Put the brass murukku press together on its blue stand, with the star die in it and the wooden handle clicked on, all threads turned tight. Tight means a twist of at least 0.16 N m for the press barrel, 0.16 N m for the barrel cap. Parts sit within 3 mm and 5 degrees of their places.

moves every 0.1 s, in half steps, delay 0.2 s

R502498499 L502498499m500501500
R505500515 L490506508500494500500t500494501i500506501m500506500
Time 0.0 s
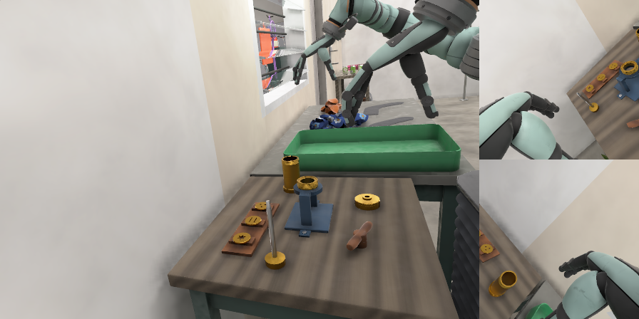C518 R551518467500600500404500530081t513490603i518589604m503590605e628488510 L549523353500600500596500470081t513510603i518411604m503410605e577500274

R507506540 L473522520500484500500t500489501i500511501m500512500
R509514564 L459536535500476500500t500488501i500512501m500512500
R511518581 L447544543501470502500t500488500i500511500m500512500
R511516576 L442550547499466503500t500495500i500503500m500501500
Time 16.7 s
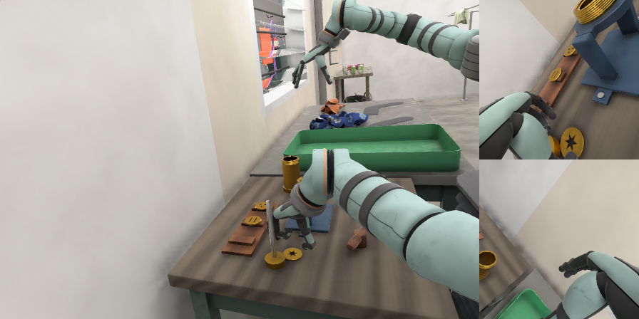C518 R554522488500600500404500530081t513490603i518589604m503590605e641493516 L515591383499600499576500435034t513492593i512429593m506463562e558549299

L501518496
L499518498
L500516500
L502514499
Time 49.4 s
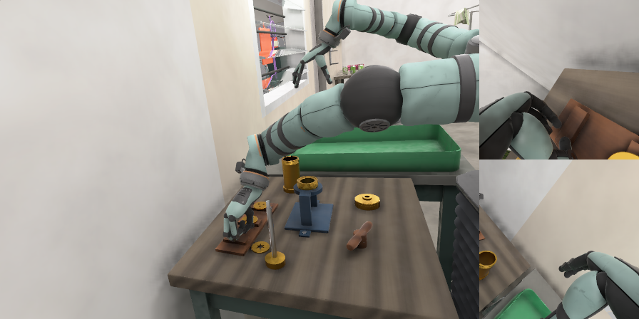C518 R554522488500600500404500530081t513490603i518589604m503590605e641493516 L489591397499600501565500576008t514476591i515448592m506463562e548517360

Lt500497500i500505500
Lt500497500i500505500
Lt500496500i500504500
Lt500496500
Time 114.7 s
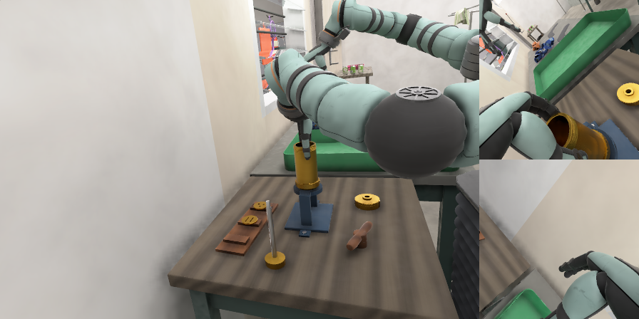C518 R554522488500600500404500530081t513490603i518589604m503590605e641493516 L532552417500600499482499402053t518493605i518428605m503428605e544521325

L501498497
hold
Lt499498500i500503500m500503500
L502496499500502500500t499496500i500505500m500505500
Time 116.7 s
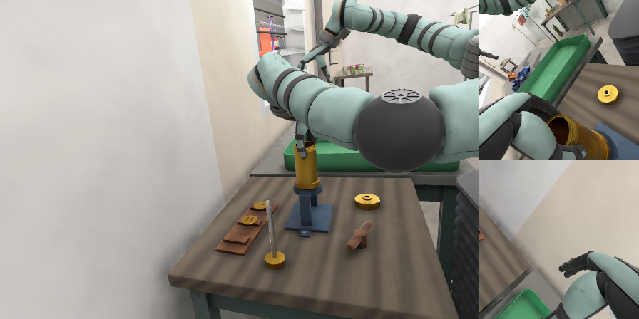C518 R554522488500600500404500530081t513490603i518589604m503590605e641493516 L532552417500600500442500419042t520488604i517434605m503434605e544523334

L499498498500500500500t496495500i500503500m500502500
L499498498500496500500t500501500i500499500m500499500
L501496497500488500500i500499500m500499500
L501498497500480500500t499502500i500498500m500498500
L501498497500460500500t499502500i500498500m500498500
L501496497500442500500t498505500i500495500m500495500
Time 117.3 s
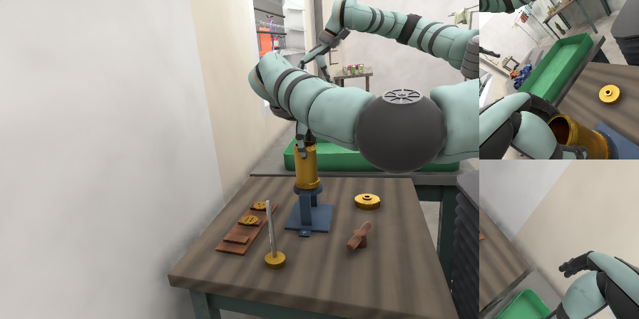C518 R554522488500600500404500530081t513490603i518589604m503590605e641493516 L532552417501600500445500416045t520490605i517432605m503432605e544523333

L501496497501434502500t496504500i500495500m500496500
L503496497501436502500t495503500i500497500
L504496499502460499500t495501500m501499500
hold
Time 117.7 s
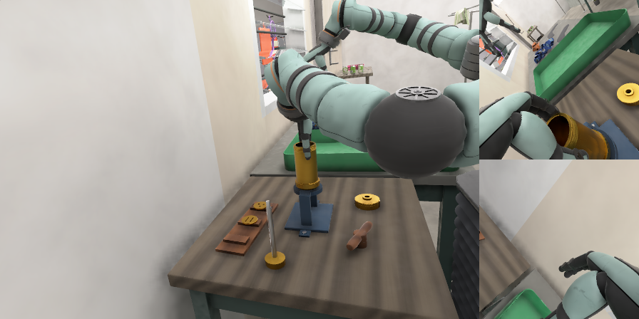C518 R554522488500600500404500530081t513490603i518589604m503590605e641493516 L532552417500600500481500402053t518493605i517428605m503428605e544521325

Lt498500500
hold
Lt499497500i500502500m500503500
Lt499495500i500504500m500505500
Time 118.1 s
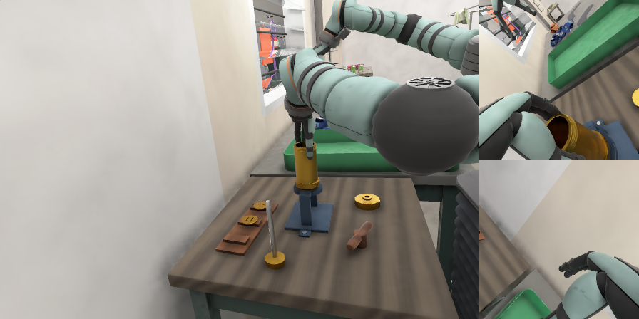C518 R554522488500600500404500530081t513490603i518589604m503590605e641493516 L532552417500600500499500400055t514495605i517427605m504427605e544519323

L501496497500502500500i500505500
L501498497500504500500t500496500i500504500m500505500
L501498497500508500500t500496500i500505500m500501500
L501496497500516500500t500497500i500502500m500501500
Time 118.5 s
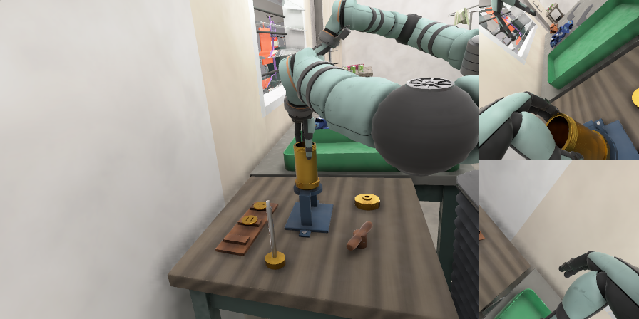C518 R554522488500600500404500530081t513490603i518589604m503590605e641493516 L532552417500600500498500400048t513491605i517430605m504431605e544519323

L501496497500530500500t500489499i500507499m500504499
L501498497500556500500t500481497i500512498m500507498
L501498497500574500500t500480496i500513498
L501498497501560502500t498479496i500514498m500509498
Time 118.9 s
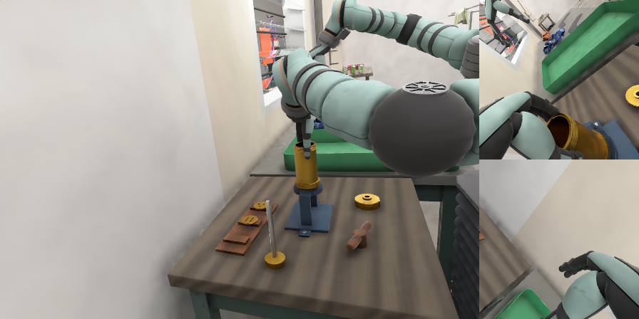C518 R554522488500600500404500530081t513490603i518589604m503590605e641493516 L532552417501600500485500401046t514490605i517432605m503432605e544521325

L501498497501538502500t494480496i500515498m501509499
L501496497500522500500t490481496
L501496497500512500500t488481496
hold
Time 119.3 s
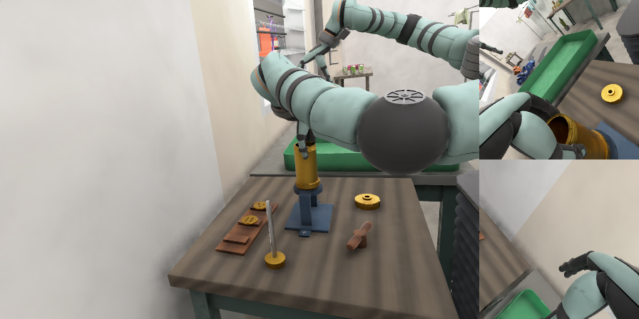C518 R554522488500600500404500530081t513490603i518589604m503590605e641493516 L532552417500600500446500416041t521487604i517433605m502433605e544523332

Lt486481496i501513498
hold
Lt485481495
L497498499498508501500t485476493i500515497m502510497
L497498499498534501500t488466488i500522494m502514496
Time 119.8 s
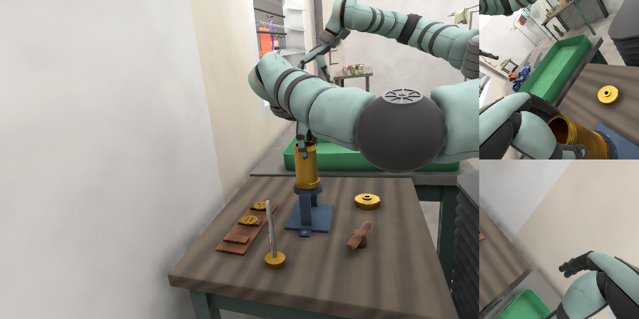C518 R554522488500600500404500530081t513490603i518589604m503590605e641493516 L532552417501600500442501419040t520487604i518435605m503433605e544523334

L497498499501556502500t488465487i500523494m502515496
L496498501501544502500t486466487
Lt495467488i498521494m500514496
hold
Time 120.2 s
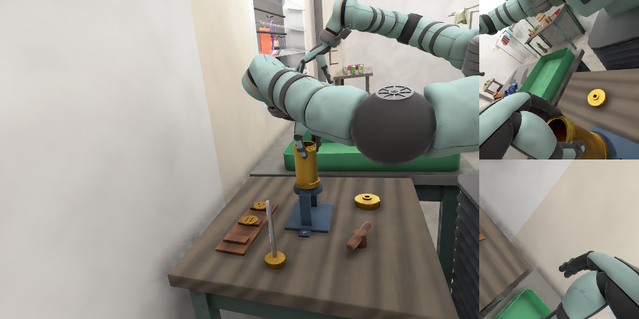C518 R554522488500600500404500530081t513490603i518589604m503590605e641493516 L533552416500600501423501436036t523483604i519437605m504434605e544523339

hold
Lt497477493i499516496m501510497
Lt497492498i500506499m501503499
Lt499501500i500499500m500499500
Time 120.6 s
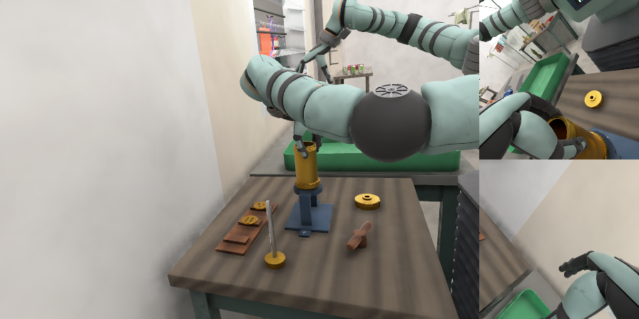C518 R554522488500600500404500530081t513490603i518589604m503590605e641493516 L533552416500600500421501439034t526482603i518437605m502434605e544522341

Lt498501500i500499500m500498500
L498496501t497502500i499499500m500498500
Lt497502500i499499500m500498500
Lt495507501i499496500m500495500
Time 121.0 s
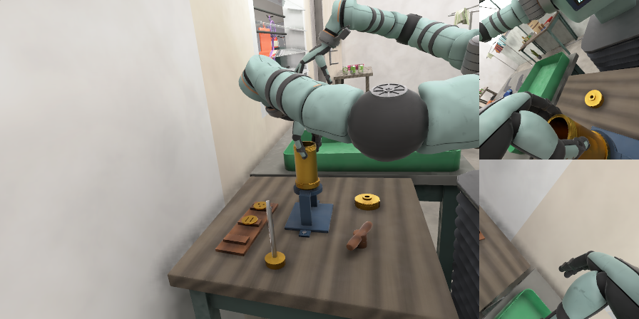C518 R554522488500600500404500530081t513490603i518589604m503590605e641493516 L532552416500600500420500440039t528484603i519434605m503432605e544522342

Lt492514501i499489500m500490500
Lt489516501i499487500
L503496497500500500500t489509500i499492500m500496500
Lt492502500i500499500
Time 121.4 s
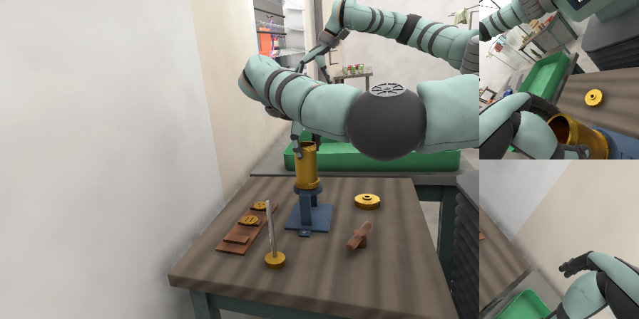C518 R554523488500600500404500530081t513490603i518589604m503590605e641493516 L532552417500600500420500439055t523493604i518427605m503425605e544522342

L501498497m500502500
L501498497i500502500
hold
L501492497i500501500
L501472497
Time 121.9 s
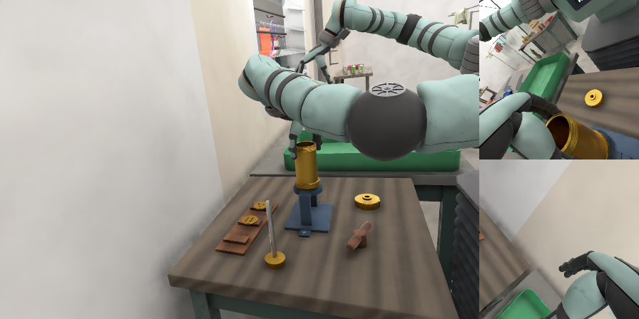C518 R554522488500600500404500530081t513490603i518589604m503590605e641493516 L532552417500600500420500440063t513499604i518423605m503423605e544522342

L499452492500496500500
L486440471500482500500
L470442449500466500500
L457462428500452500500
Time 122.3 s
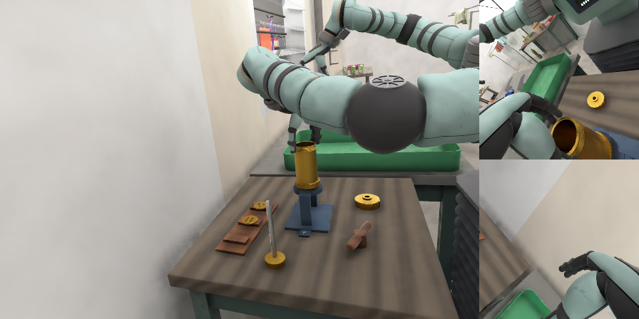C518 R554522488500600500404500530081t513490603i518589604m503590605e641493516 L531547416500600500421500439062t513498604i518423605m503424605e544519341

L450484416500444500500
L447494412500440500500
L447498412500440500500
L448502414500442500500
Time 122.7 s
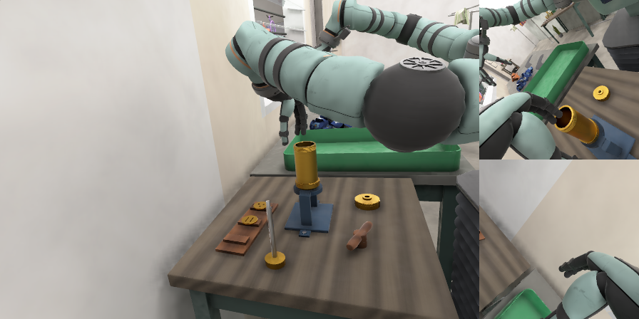C518 R554522488500600500404500530081t513490603i518589604m503590605e641493516 L522539402500600500446500416062t513498604i518423605m503424605e544515325

L449508418500444500500
L459534434500452500500
L471560451500466500500
L485564474500482500500e511524475
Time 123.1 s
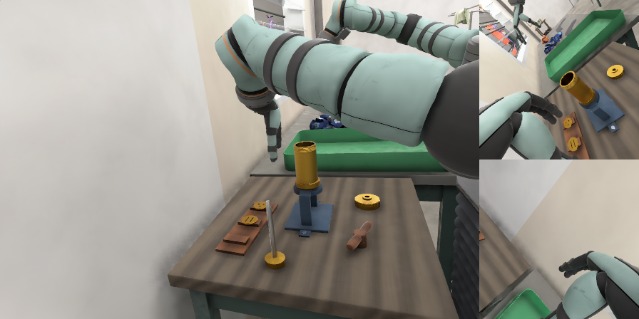C518 R554522488500600500404500530081t513490603i518589604m503590605e641493516 L510540384500600500488500401062t513498604i518423605m503424605e549515306

L497552492
L502526499
hold
hold
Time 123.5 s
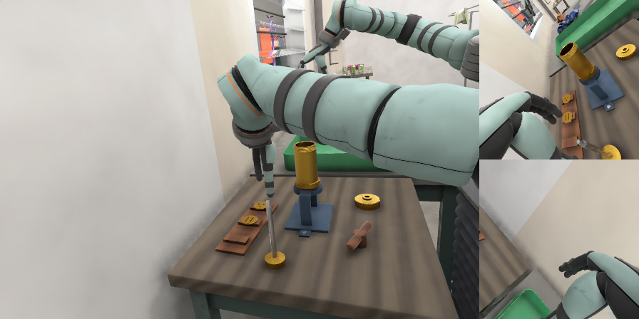C518 R554523488500600500404500530081t513490603i518589604m503590605e641494516 L506553377501600500505500400062t513498604i518424605m503424605e552520299

L504498499
hold
L502510499t499493500i500506500m500506500
L502532499t499488500i500511500m500511500
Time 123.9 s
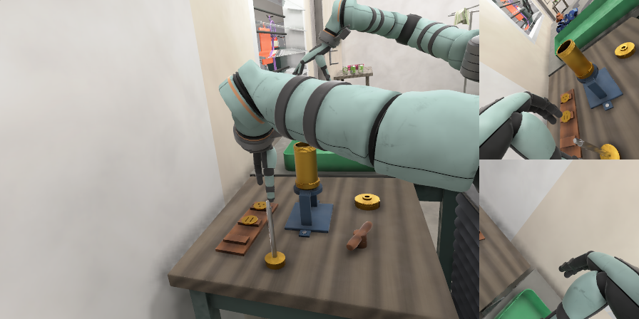C518 R554522488500600500404500530081t513490603i518589604m503590605e641494516 L506554377500600500505500400062t513498604i518424605m503424605e552520299

L502546499t500487500i500512500m500512500
L502546499t500488500i500512500m500512500
L503540501t500496500i500503500m500501500
L502528499t501484497i500510498m500505499
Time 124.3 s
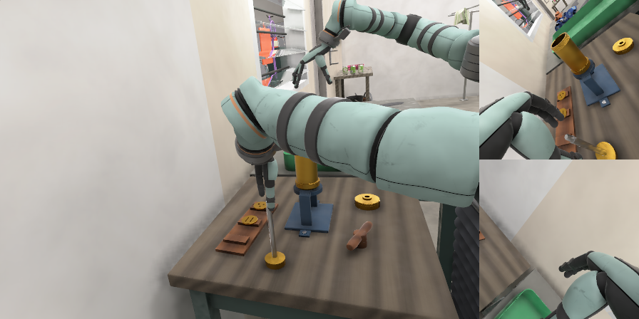C518 R554522488500600500404500530081t513490603i518589604m503590605e641494516 L506560377501600500505500400044t512489604i518433605m503433605e552524299

L502514499t500499500i500502500m500502500
L502504499t501494499i500506499m500504499
Lt501484495i499513497m501509498
Lt500502500i500499500m500501500
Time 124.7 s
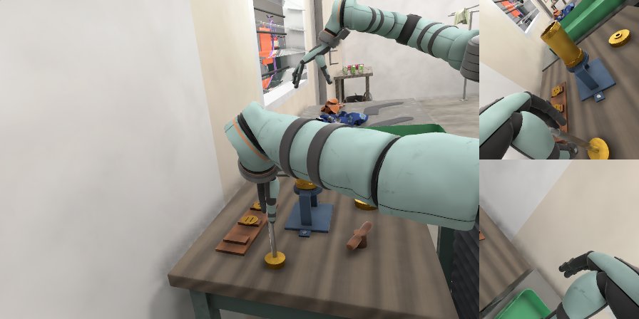C518 R554522488500600500404500530081t513490603i518589604m503590605e641494516 L506567377501600500505500400025t513477603i518442604m503439605e552527299

Lt499505501m500499501
Lt499511503
Li500496501
hold
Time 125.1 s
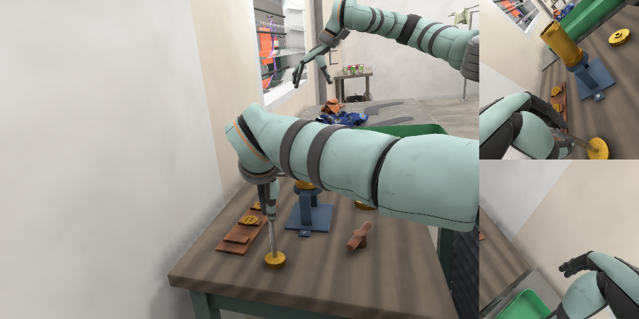C518 R554522488500600500404500530081t513490603i518589604m503590605e641494516 L506568377501600500505500400020t513475603i517444604m503442605e552527299

L503496501
hold
L502498499
hold
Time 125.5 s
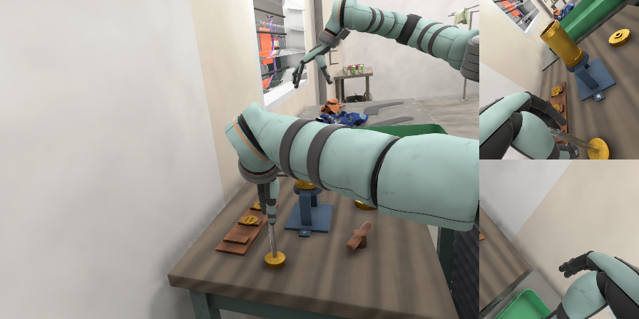C518 R554522488500600500404500530081t513490603i518589604m503590605e641494516 L506568377500600500505500400029t512481605i517440605m503441605e552527299

Lt500496500i500503500m500503500
Lt500494500i500505500m500505500
Li500505500m500505500
Lt500495500i500505500m500505500
Lt500496500i500505500m500505500
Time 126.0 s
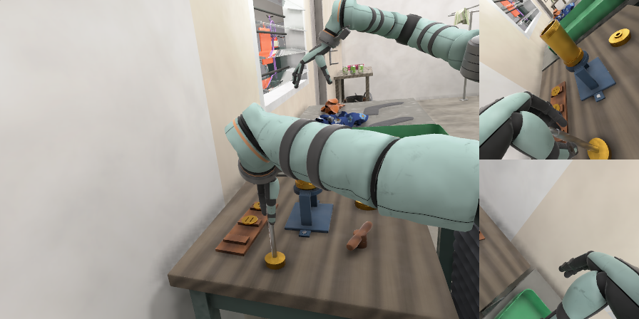C518 R554522488500600500404500530081t513490603i518589604m503590605e641494516 L506568377501600500505500400022t512478605i517443605m503444605e552527299

Lt500495500i500505500m500505500
Lt500495500i500505500m500505500
Lt500495500i500505500m500505500
Lt500495500i500506500m500505500
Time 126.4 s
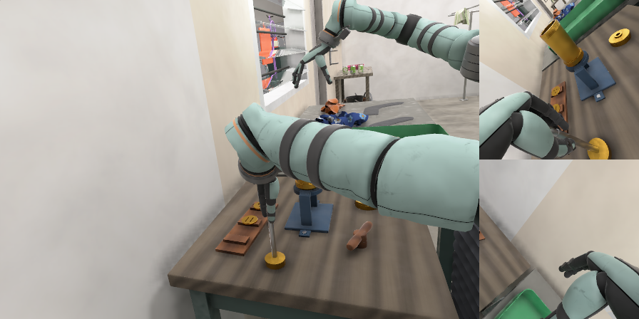C518 R554522488500600500404500530081t513490603i518589604m503590605e641494516 L506568377501600500505500400011t513472605i517449605m503449605e552527299

Lt500500499i500506500m500506500
Lm500504500
Lt500494498i500503499m500501499
Lt501488497i500504498
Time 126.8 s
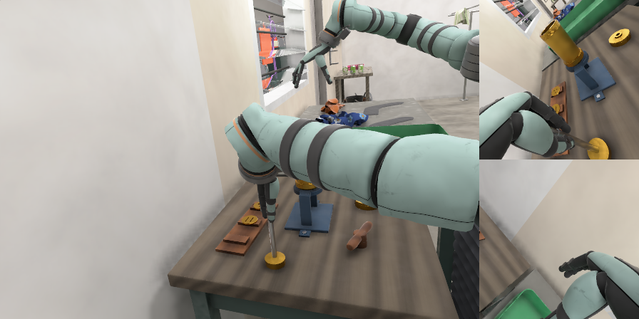C518 R554522488500600500404500530081t513490603i518589604m503590605e641494516 L506568377501600500505500400004t513471605i518454606m503454606e552527299

Lt501486496i500504497m500501498
Lm500503498
L502490499t501494498i499503498
L502482499i499503499
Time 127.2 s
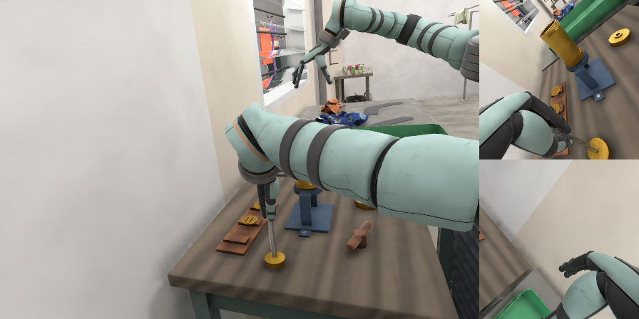C518 R554522488500600500404500530081t513490603i518589604m503590605e641494516 L506568377501600500505500400001t513467604i518455605m503453606e552527299

L502466499m501505498
L502452499t500493498i500504499
L502434499t500492498i500505498
L504420499
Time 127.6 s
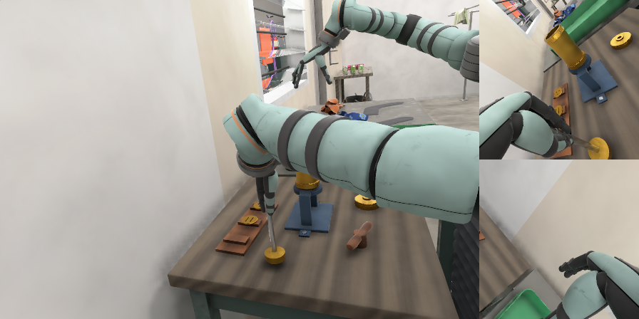C518 R554522488500600500404500530081t513490603i518589604m503590605e641494516 L506563377501600500505500400001t513467604i518455605m503453606e552526299

L504406501
L503400501m501506497
L503398503500498500500
L509398508501494502500
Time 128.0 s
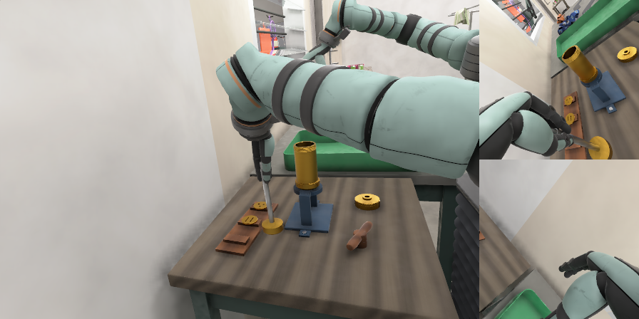C518 R554522488500600500404500530081t513490603i518589604m503590605e641494516 L506546377500600500505500400000t513467604i518456605m503453606e552518300

L515408518501490502500
L522420528500486500500
L529436541500480500500
L534448550500474500500
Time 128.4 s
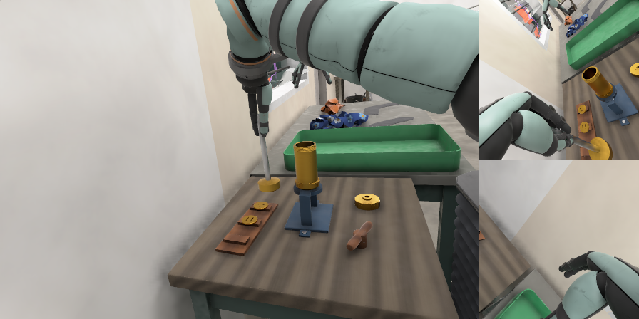C518 R554522488500600500404500530081t513490603i518589604m503590605e641494516 L508526380500600500510500401001t513467604i518456605m504453606e551508303

L540462556500470500500e500464523
L544474561500468500500e499464528
L545480565500466500500
L545484563502466499500
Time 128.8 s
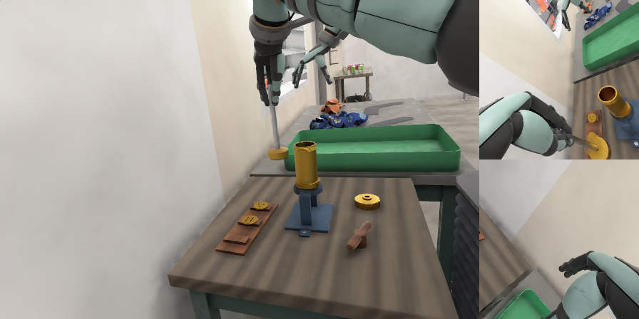C518 R554522488500600500404500530081t513490603i518589604m503590605e641493516 L515516392500600499530499405001t513468605i518456605m504453606e551500308

L545484563503466501500
L544488561501466502500
L540496554500470500500
L534506545502476499500
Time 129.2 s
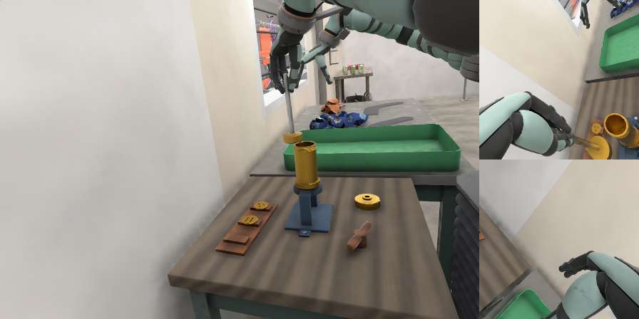C518 R554522488500600500404500530081t513490603i518589604m503590605e641494516 L524514406500600500554500416001t513468605i518456605m504453606e551492316

L527510535502482499500
L518512523502486499500
L510512511500492500500
L505510503
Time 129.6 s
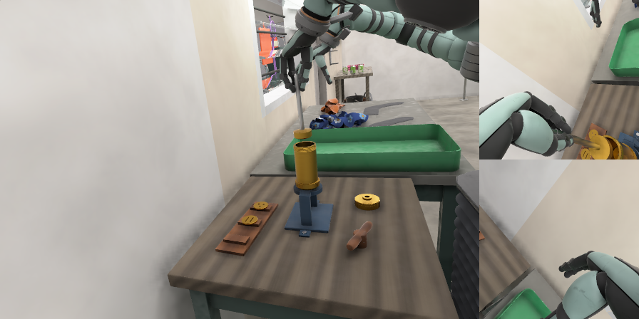C518 R554522488500600500404500530081t513490603i518589604m503590605e641494516 L531516416500600500568500426001t513468605i518456605m504453606e551486325

L504504499
hold
hold
Lt500491497i499503499m500507496
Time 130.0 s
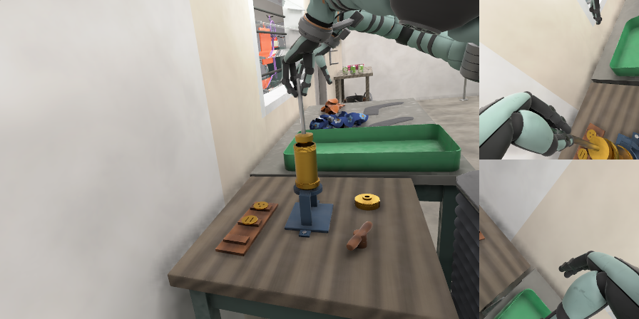C518 R554522488500600500404500530081t513490603i518589604m503590605e641494516 L532518417500600499569499428001t513468605i518456605m504453606e550486327

hold
hold
L501496496
hold
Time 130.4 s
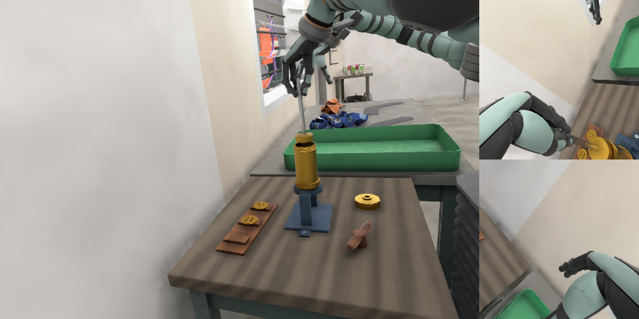C518 R554522488500600500404500530081t513490603i518589604m503590605e641494516 L532518417500600499569499428001t513467604i518455605m503453605e550486327

L503496497
hold
hold
L503498497
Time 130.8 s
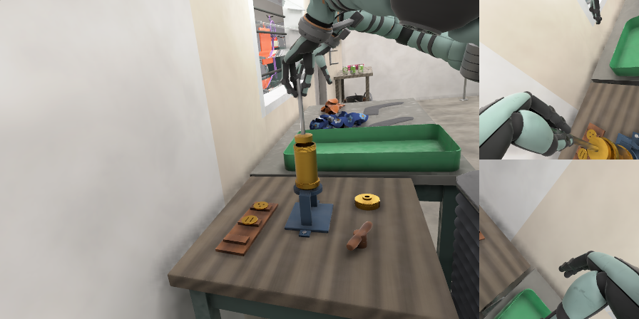C518 R554522488500600500404500530081t513490603i518589604m503590605e641494516 L532519417500600499569499428001t513467604i518455605m503453605e550487327

L503500497
L503502497
L503506497
L501510497
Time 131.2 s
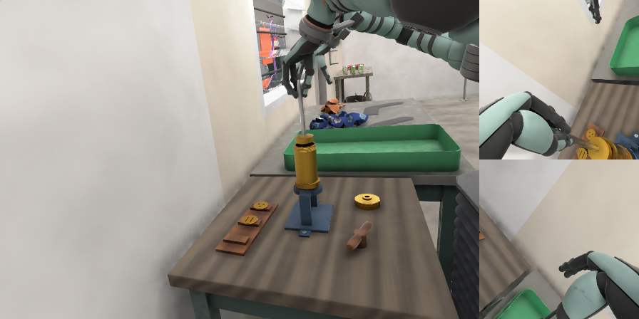C518 R554522488500600500404500530081t513490603i518589604m503590605e641494516 L532519417500600499569499428001t513467604i518455605m503453605e550487326

L501510497
hold
hold
hold
